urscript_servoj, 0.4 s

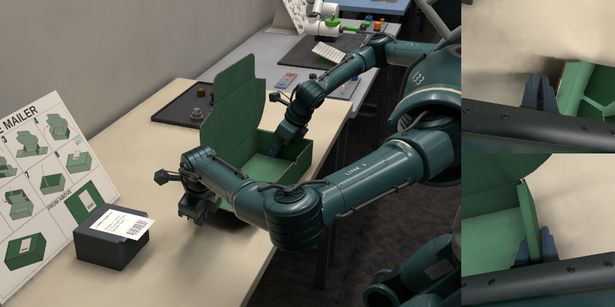R joints 80 38 -98 109 51 -74 78, 500 -131 21, 45 -2 -89, 0 -100 3, 13. L joints 70 61 -81 95 91 -60 32, 512 266 30, 22 -36 -91, -2 -93 36, 6. Torso joints 337. Base. Camera -44 1186 752, 41 -79 -46, -89 -46 -1
servoj([1.3921, 0.6557, -1.7042, 1.8988, 0.8879, -1.2974, 1.3690]) # right
rq_move(226) # right
servoj([1.2280, 1.0600, -1.4106, 1.6558, 1.5910, -1.0552, 0.5553]) # left
rq_move(242) # left
set_torso([0.337])
set_base([0.000, 0.000, 0.0000])

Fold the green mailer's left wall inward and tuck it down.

servoj([1.3610, 0.6538, -1.7304, 1.8827, 0.8186, -1.2674, 1.3945]) # right
servoj([1.2256, 1.1937, -1.3474, 1.9082, 1.4276, -0.8776, 0.7920]) # left
rq_move(157) # left
set_torso([0.335])
set_base([0.000, 0.000, -0.0001])
